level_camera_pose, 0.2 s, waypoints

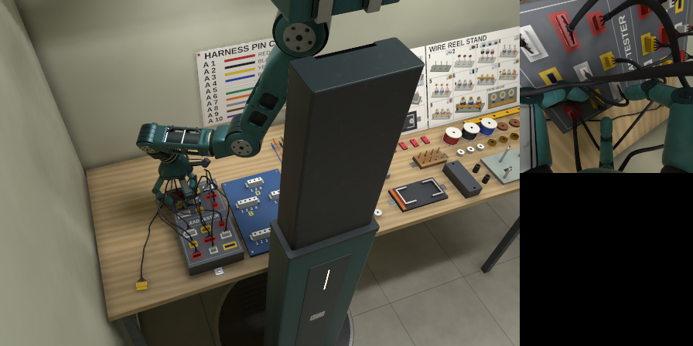R -215 1077 839, 12 91 -40, -48 -30 -82, 52, tips 0 -34 137, 31 18 138, -29 17 137. Base. Camera 1924, 1 75 67, 100 -2 0
R446769460512591460452470418052t500500500i500500500m500500500 B500500500

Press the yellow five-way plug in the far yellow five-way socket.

R446770460513591460453470417058t500496501i500500501m496502502
